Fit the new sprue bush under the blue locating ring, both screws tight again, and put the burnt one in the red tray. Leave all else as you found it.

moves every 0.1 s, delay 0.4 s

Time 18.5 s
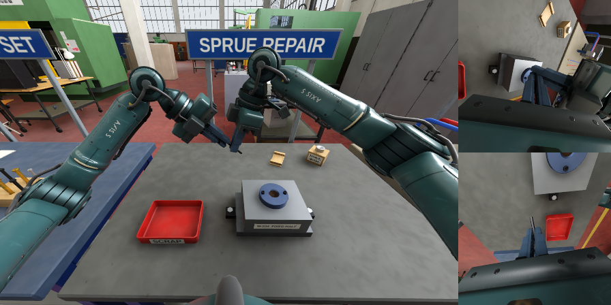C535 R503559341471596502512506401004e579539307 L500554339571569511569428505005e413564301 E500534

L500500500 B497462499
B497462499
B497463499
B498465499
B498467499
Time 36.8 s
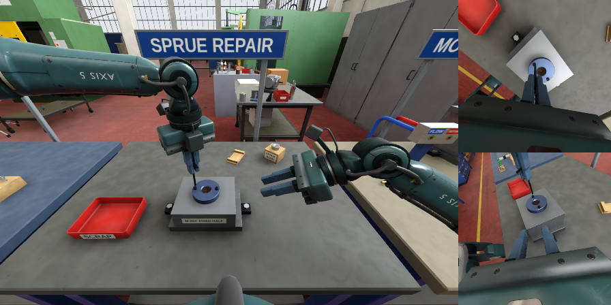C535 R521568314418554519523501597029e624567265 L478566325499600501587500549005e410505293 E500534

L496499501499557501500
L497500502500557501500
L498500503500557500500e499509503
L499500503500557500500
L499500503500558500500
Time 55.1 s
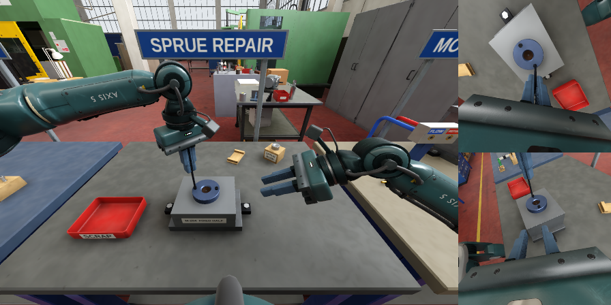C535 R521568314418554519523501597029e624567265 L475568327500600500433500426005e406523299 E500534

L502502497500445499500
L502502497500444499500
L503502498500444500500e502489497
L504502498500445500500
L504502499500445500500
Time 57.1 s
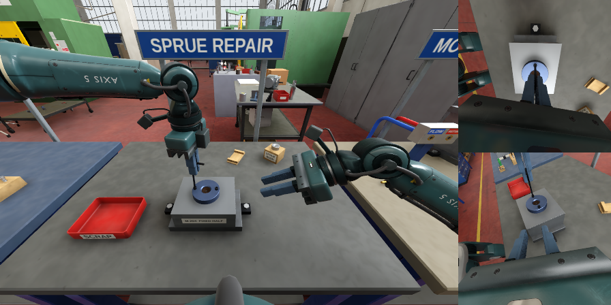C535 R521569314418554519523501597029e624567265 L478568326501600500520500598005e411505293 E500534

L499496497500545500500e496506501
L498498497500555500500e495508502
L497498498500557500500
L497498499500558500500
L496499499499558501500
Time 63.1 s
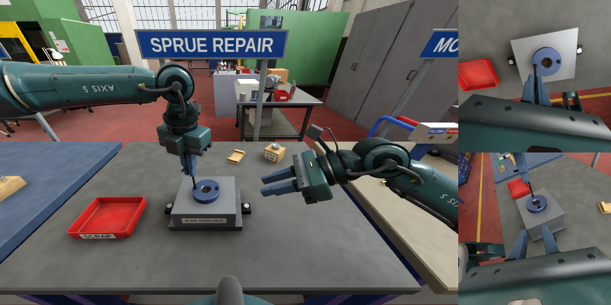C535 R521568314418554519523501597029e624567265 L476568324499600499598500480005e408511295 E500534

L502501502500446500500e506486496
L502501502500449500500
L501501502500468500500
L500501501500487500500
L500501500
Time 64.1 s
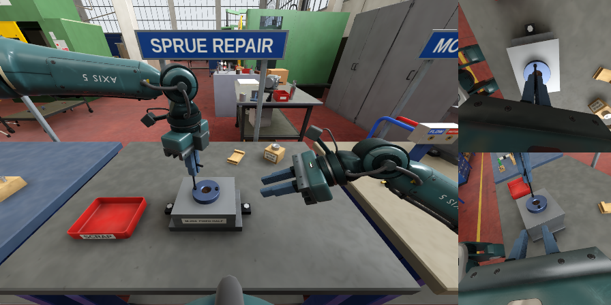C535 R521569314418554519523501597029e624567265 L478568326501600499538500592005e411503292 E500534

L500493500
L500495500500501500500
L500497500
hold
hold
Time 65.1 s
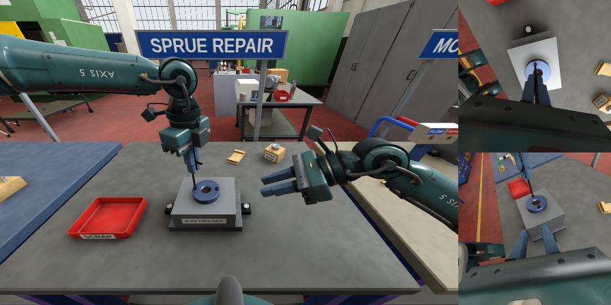C535 R521569314418554519523501597029e624567265 L478566325501600499545500589005e411503292 E500534

L501500498500554501500
L503499499500555500500e501508505
L505499500500555500500
L507499500500555500500
L509500500500555500500
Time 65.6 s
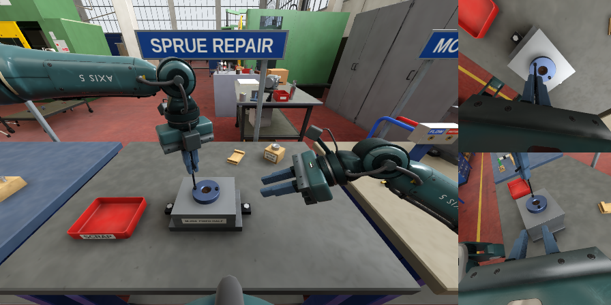C535 R521569314418554519523501597029e624567265 L477566324500600499594500535005e409508294 E500534

L511500501500555500500
L512500502500555500500
L512500503500555501500e510506507
L512500503500555500500
L512499503500555500500
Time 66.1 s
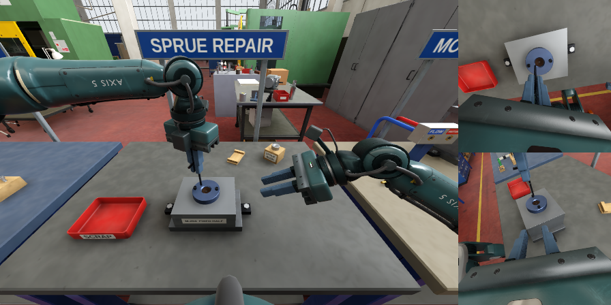C535 R521569314418554519523501597029e624567265 L481566324500600499580500441005e412513298 E500534

L511500503500555500500
L510500504500555500500
L508500503500555500500
L506500503500552500500
L503500502500535500500
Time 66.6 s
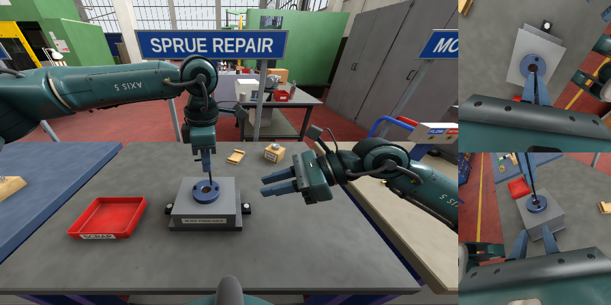C535 R521568314418554519523501597029e624567265 L488565326499600500494500400005e417518302 E500534

L501500501500515500500e502498500
hold
hold
L500500499500500500500
hold
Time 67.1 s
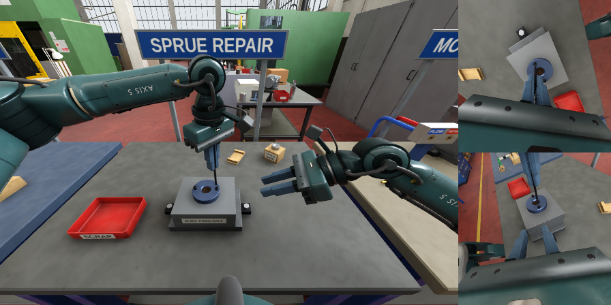C535 R521568314418554519523501597029e624567265 L490565327500600501430500428005e420521304 E500534

L500501500500499500500
L500505500500493500500
L500509500500487501500
L500510500500490501500
L500509500500495500500
L499505499500492499500
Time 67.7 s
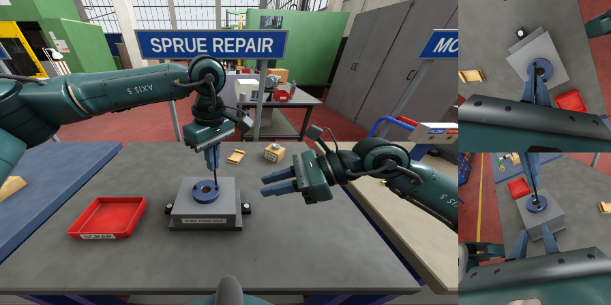C535 R521568314418554519523501597029e624567265 L490566327500600501431500428005e420520304 E500534

L499503499500486500500
L499503499500481500500
L499501499500479500500
L499501498500474500500
L499501498500468500500
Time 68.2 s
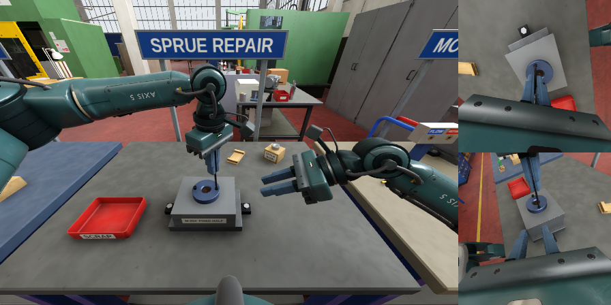C535 R521568314418554519523501597029e624567265 L490569327500600501446501416005e419521304 E500534

L500501497500459500500
L500501497500452500500e501490497
L501501497500449500500
L501501497500448500500
L502501497500448500500
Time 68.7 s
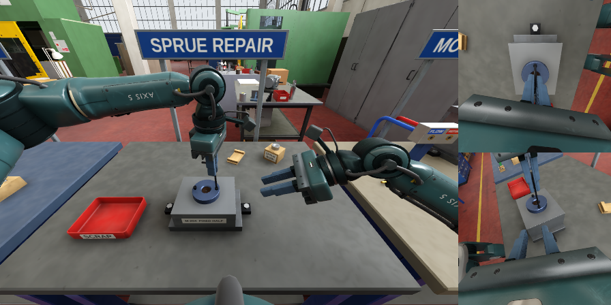C535 R521568314418554519523501597029e624567265 L490569326499600501490501400005e419519303 E500534

L502501498499448500500
L503501498499448500500e504488496
L503501499500448500500
L503501499500448500500
L503501500500448500500
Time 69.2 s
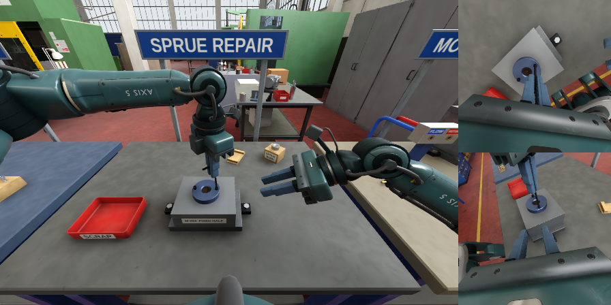C535 R521568314418554519523501597029e624567265 L490569325499600500567500426005e419515302 E500534

L503501500500448500500
L503501501500449500500
L503501501500448500500
L502501502500448500500e506486495
L502501502500448500500
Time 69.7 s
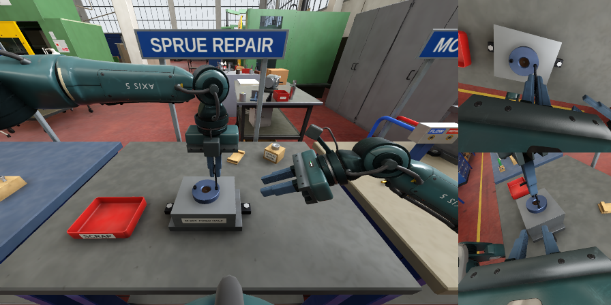C535 R521568314418554519523501597029e624567265 L492569324500600499598500519005e422509300 E500534

L501501502500452500500
L501501501500469500500
L500501501
L500501500
hold
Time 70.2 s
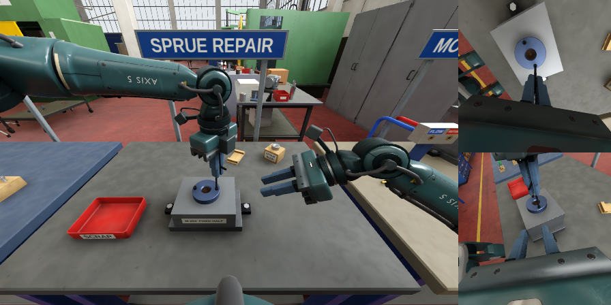C535 R521568314418554519523501597029e624567265 L493569325501600500551500586005e424504298 E500534

L500500500
L500497499500504500500
L500493499500510500500
L499493498499528500500
L498495497499546500500
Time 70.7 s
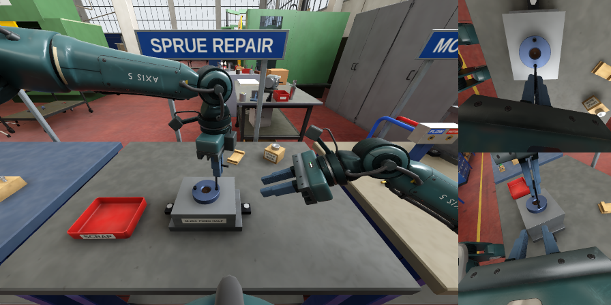C535 R521569314418554519523501597029e624567265 L493569326501600500526500597005e425502297 E500534

L498498498500555500500
L497498498500557500500
L497498498500557500500
L497498499500557500500e496509503
L497498500500557500500
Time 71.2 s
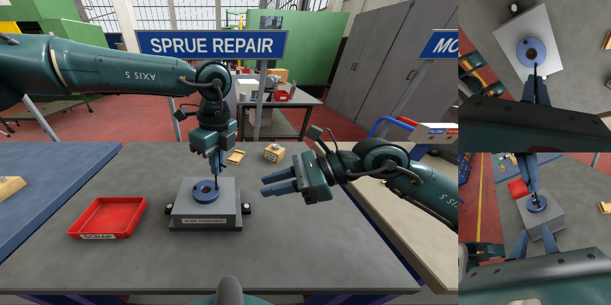C535 R521569314418554519523501597029e624567265 L493567325501600499567500574005e423504298 E500534

L496498500500558500500
L496498501500558500500
L497499502500558501500
L498499503500557501500
L498499503500557500500
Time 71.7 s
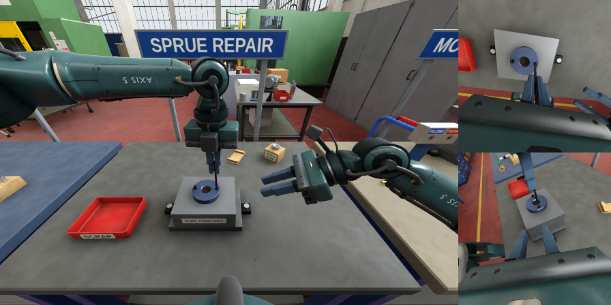C535 R521568314418554519523501597029e624567265 L491566324500600499596500470005e420511300 E500534

L498500504500558500500e498507502
L499500504500558500500
L500500503500557500500
L501500503499557500500
L502500503500558501500
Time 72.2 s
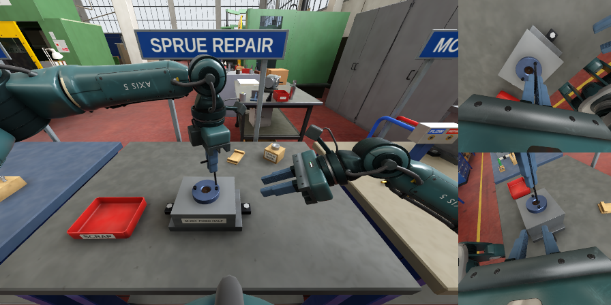C535 R521568314418554519523501597029e624567265 L490565325499600500523500403005e419517302 E500534

L503500503500558501500
L503500502500558500500
L503500502500558500500
L503500502500557500500e503504502
L504500501500557501500
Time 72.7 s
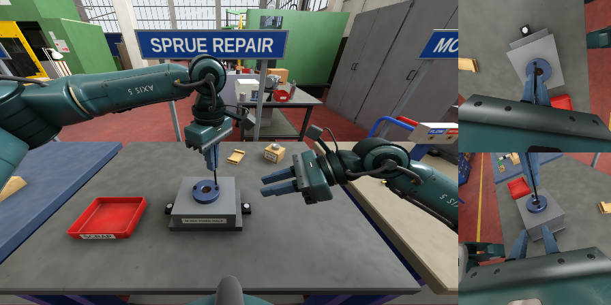C535 R521568314418554519523501597029e624567265 L490565327499600501428500430005e420522304 E500534

L504500499500558501500
L504500499500558500500
L503500498499557500500
L502500498500554500500
L502501498500536500500
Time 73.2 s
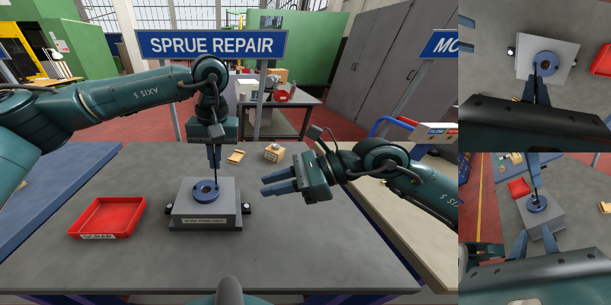C535 R521568314418554519523501597029e624567265 L492565328500600501404500526005e422525306 E500534

L500500499500516501500
L500500500
hold
hold
hold
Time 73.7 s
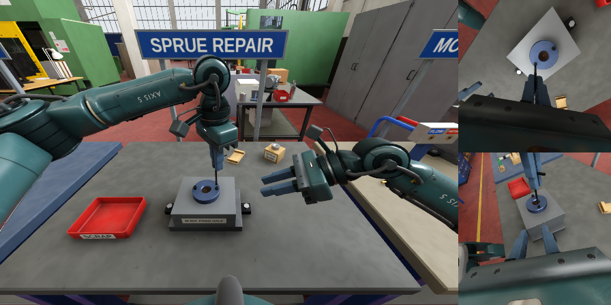C535 R521568314418554519523501597029e624567265 L493565327501600500446500584005e422528307 E500534

L500504501500498499500
L500509501500496499500
L500511500
L500509500500497500500
L500504501500487500500
L499503501500473500500
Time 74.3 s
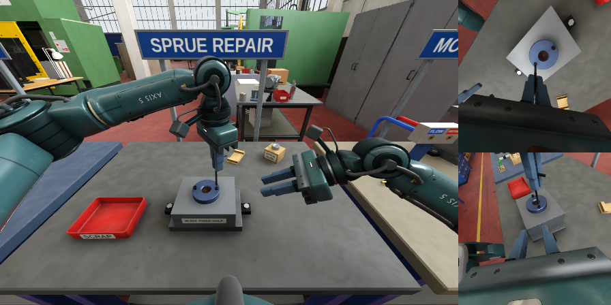C535 R521568314418554519523501597029e624567265 L493566327501600501445500584005e423529307 E500534

L498503502500459500500
L497500501500450500500e498492498
L497500501500446500500
L496500500500445500500
L496500500500445499500
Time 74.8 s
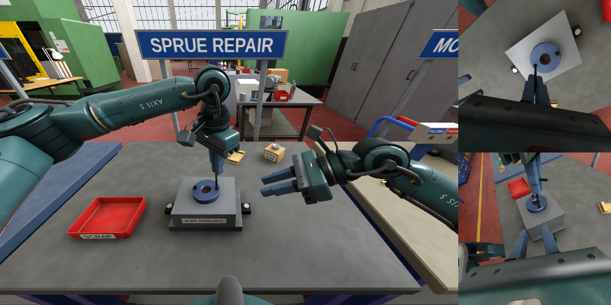C535 R521568314418554519523501597029e624567265 L493569328501600501419500559005e422529307 E500534

L497500499500445499500
L497500498500444500500e497491497
L498500498499444500500
L498500497499444500500
L499500497500445500500
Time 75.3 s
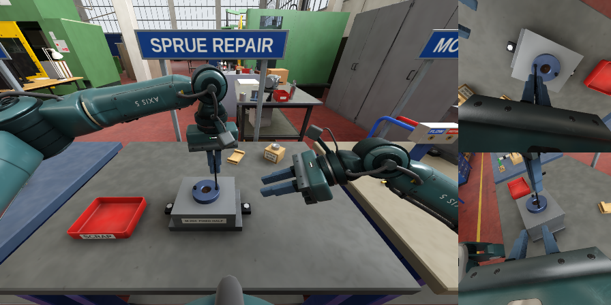C535 R521568314418554519523501597029e624567265 L491569328500600501406501465005e420526305 E500534

L499500496500445500500
L500500497500445499500e498492497
L500500497500445499500
L501500497500445500500
L502500497500444500500
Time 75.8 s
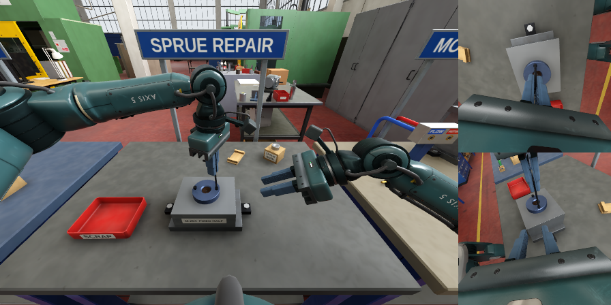C535 R521568314418554519523501597029e624567265 L490569327499600500469500405005e420523304 E500534

L502500497500444500500e502489497
L503500498500445500500
L503500499500445500500
L503500499500445500500
L503500500501444500500e503488496
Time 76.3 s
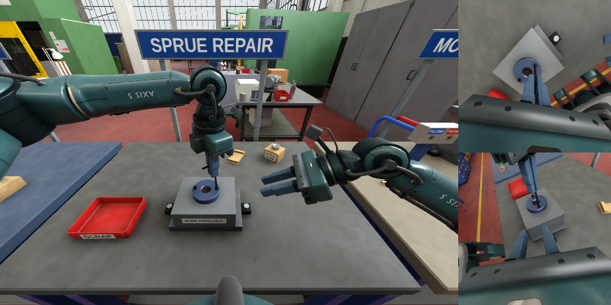C535 R521568314418554519523501597029e624567265 L490569325499600499571500429005e419518303 E500534

L503500500501444500500
L503500501500444500500
L503500502500445500500
L503500502500445500500e505486495
L502501503501445500500
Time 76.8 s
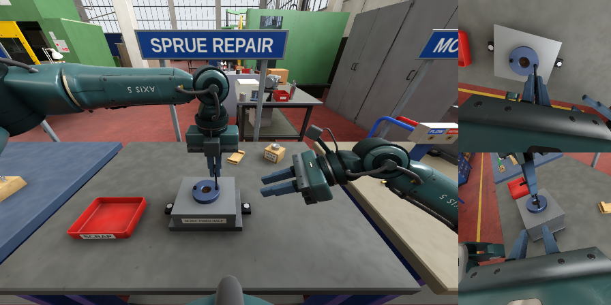C535 R521568314418554519523501597029e624567265 L492569324500600499599500511005e420513302 E500534

L501501503500448500500
L501501502500466500500
hold
hold
hold
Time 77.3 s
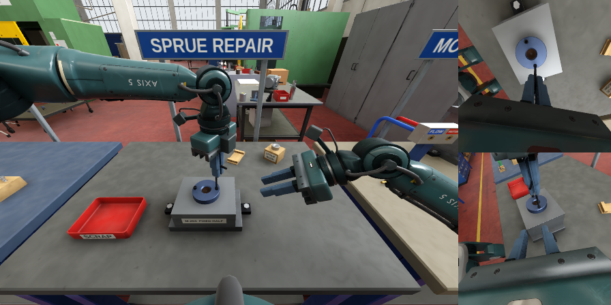C535 R521569314418554519523501597029e624567265 L493569326501600499537500593005e423506299 E500534

L500496500500504500500
L500493499500510500500
L499493498500528500500
L498496497500546500500
L497498498500555500500
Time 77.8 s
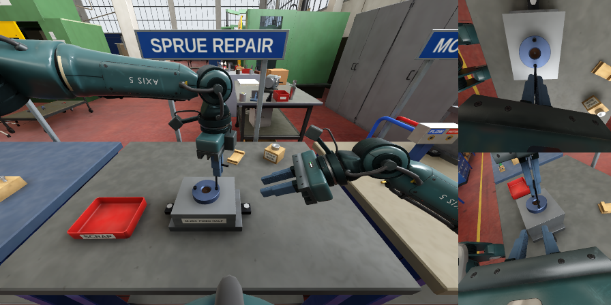C535 R521569314418554519523501597029e624567265 L493569326501600500527500596005e424505298 E500534

L497498498500557500500
L497498498500558500500
L497498499500557501500
L497498500500557501500
L497498501500557500500e497508502
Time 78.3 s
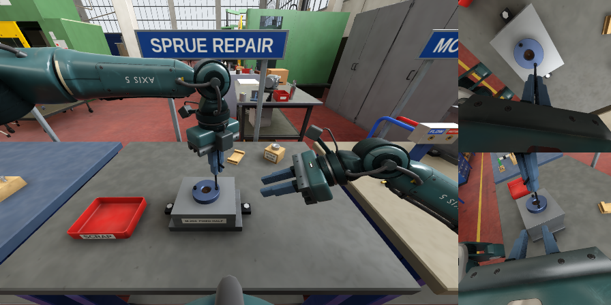C535 R521569314418554519523501597029e624567265 L492566325501600499587500550005e421510300 E500534

L496499501500557500500
L496498501500558500500
L497499502500558500500
L498499503500557500500
L499500504500558501500
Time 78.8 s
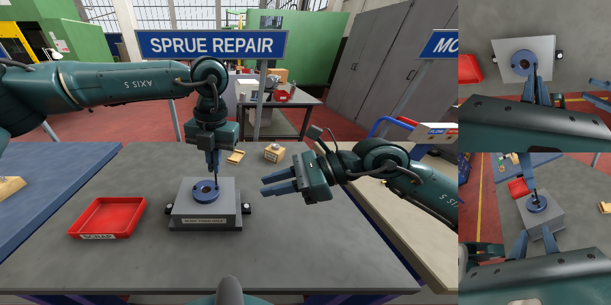C535 R521568314418554519523501597029e624567265 L491565324500600499592500461005e420514302 E500534

L500500504500558501500
L500501504500557500500e500506502
L501500503500557500500
L501500503500558500500
L503500503500558500500
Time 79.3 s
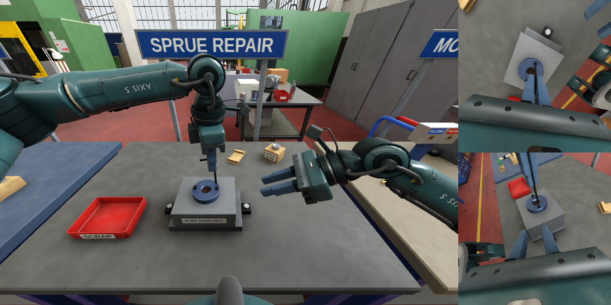C535 R521568314418554519523501597029e624567265 L490565326499600500503500400005e420521304 E500534

L503500502500557500500
L503500502500557501500
L503500501500558501500
L504500501500558500500e502498500
L504500500500557500500e502493499
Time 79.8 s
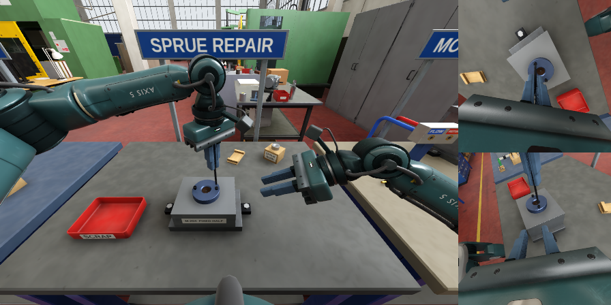C535 R521568314418554519523501597029e624567265 L491565327500600501421501438005e420524305 E500534

L504499499500557500500e502497500
L504500497500558500500e503504502
L503501498500554500500e502506502
L501500498500536500500
L500500499500516500500
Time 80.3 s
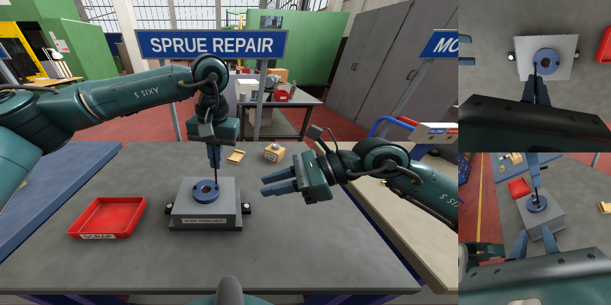C535 R521568314418554519523501597029e624567265 L493565328501600501411500545005e422525306 E500534

L500500500
hold
hold
hold
L500504500500497501500
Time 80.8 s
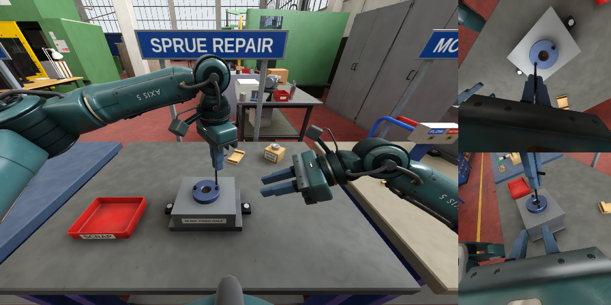C535 R521568314418554519523501597029e624567265 L493565327501600500447501585005e422527306 E500534

L499509500500495501500
L500511500500496500500
L499509501500496500500
L499504501500486500500
L499503501500473500500
L498502502500460500500
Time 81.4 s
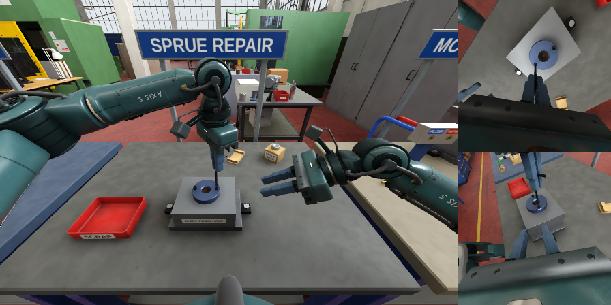C535 R521569314418554519523501597029e624567265 L493568327501600500443500582005e422528306 E500534

L497500501501450500500
L497500501501446500500
L496500501500445500500e497492497
L496500500500445499500e497491497
L496500499500445500500e497492497
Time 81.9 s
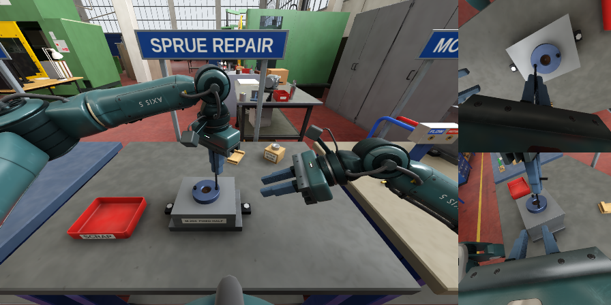C535 R521569314418554519523501597029e624567265 L493569328501600500418500557005e422528306 E500534

L497500498500445500500e497492497
L497500498500444500500
L498500497500445500500
L499500497500445500500
L499500497500445500500
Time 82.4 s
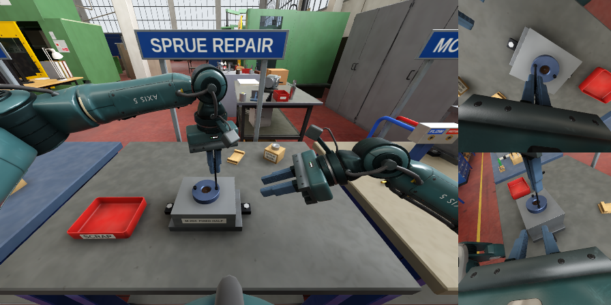C535 R521568314418554519523501597029e624567265 L491569328500600501411500454005e420523304 E500534

L500500497500445500500
L501500497500444500500e500489496
L501500497501445500500
L502500497501445500500
L502500498501445499500
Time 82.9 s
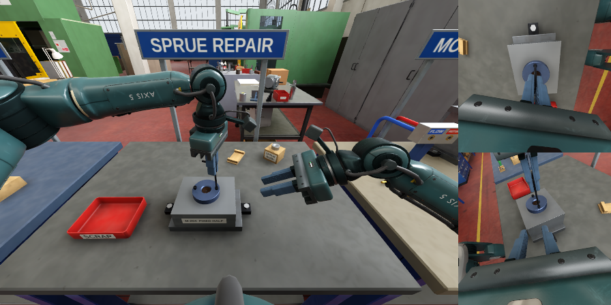C535 R521568314418554519523501597029e624567265 L490569326499600500490500401005e419519303 E500534

L503500498500444499500
L503500499500444499500e503487496
L503500500500445500500
L503500500501445500500
L503500501501445500500
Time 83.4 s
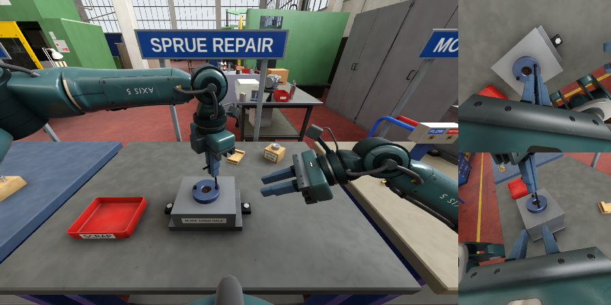C535 R521568314418554519523501597029e624567265 L491569325499600499578500437005e420514302 E500534

L503500501501445500500
L503500502500445500500
L503500503500445500500e506485494
L502500503500445500500
L501500503501448500500
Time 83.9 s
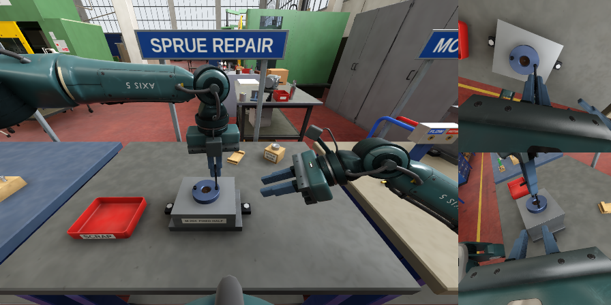C535 R521568314418554519523501597029e624567265 L492569324500600499595500531005e422508300 E500534

L500500502501467500500
L500500501501487500500
hold
hold
L500496500500503500500
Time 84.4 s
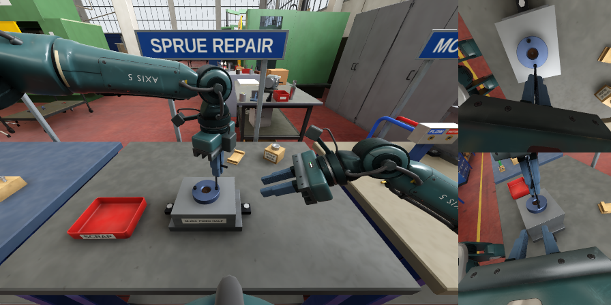C535 R521569314418554519523501597029e624567265 L493569326501600500531500595005e424502297 E500534

L500493499500510500500
L499493498500528501500
L498496497500546501500
L498498497499555500500
L497498498499557500500
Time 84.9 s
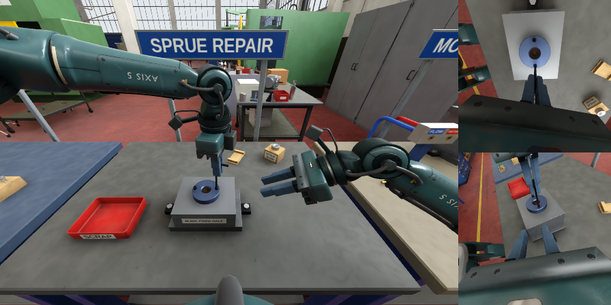C535 R521569314418554519523501597029e624567265 L493568326501600500529500596005e424502297 E500534

L497498499500557500500
L497498499500557500500
L497499499500558501500e497509503
L496499500500557501500
L497498501500557500500
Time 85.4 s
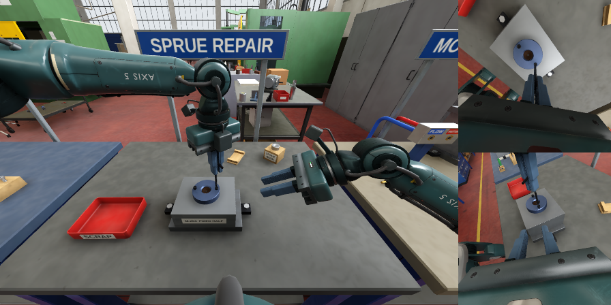C535 R521569314418554519523501597029e624567265 L492566325500600499591500541005e421508299 E500534

L497498502499557500500
L497499503500558500500
L498499503500558500500
L499500503500557500500e500508503
L499500504500558501500
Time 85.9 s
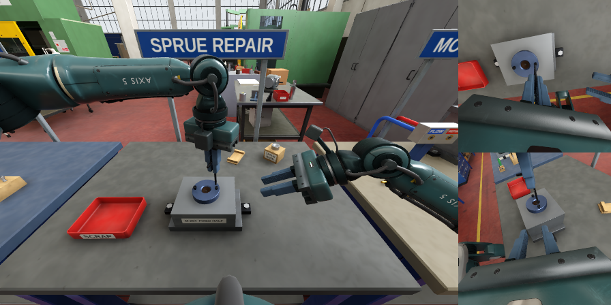C535 R521568314418554519523501597029e624567265 L491565324499600499582500443005e420514301 E500534

L500500504500558501500
L501500503500557500500
L502500503500557500500
L502500503500558501500
L503500503500558501500
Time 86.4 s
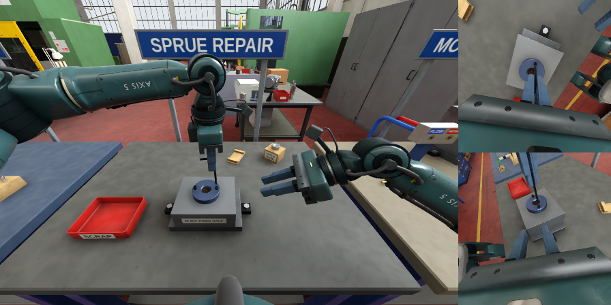C535 R521568314418554519523501597029e624567265 L490565326498600501492500400005e420519303 E500534

L503500502499558500500e502505502
L503500501499557500500
L504500500500557500500
L504500500500558500500
L503500499500558501500
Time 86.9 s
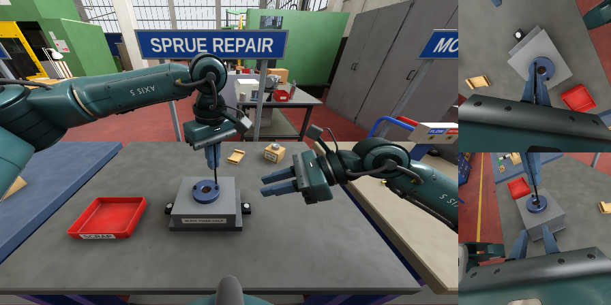C535 R521568314418554519523501597029e624567265 L491565328499600501410500456005e421523305 E500534

L503500498500557501500
L503500498500554500500
L502500498500536500500
L501500499500516500500
hold
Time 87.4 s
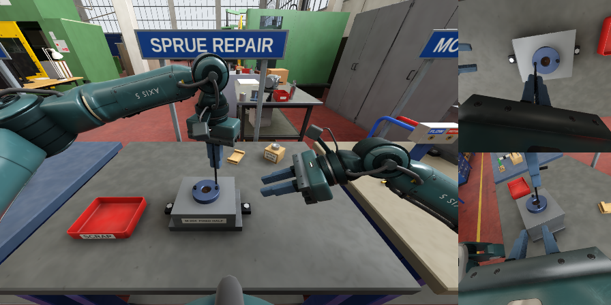C535 R521568314418554519523501597029e624567265 L493565328500600501416500554005e423527306 E500534

hold
hold
L499505500500499500500
L499510500500498500500
L500511501
